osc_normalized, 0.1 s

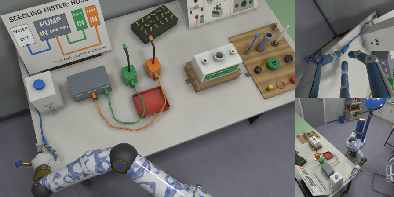R 655 341 44, 74 -18 -64, 11 -92 38, 23, tips 0 -20 146, 17 9 146, -17 10 146. Base. Camera 175 170 1242, 32 -25 -91, -58 -81 2

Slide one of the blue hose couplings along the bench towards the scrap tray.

[0.037, -0.007, -0.001, 0.000, 0.000, 0.000, 0.68, 0.000, 0.000, 0.000, 0.000, 0.000, 0.000, 0.000, 0.000, 0.000, 0.000, 0.000, 0.000]
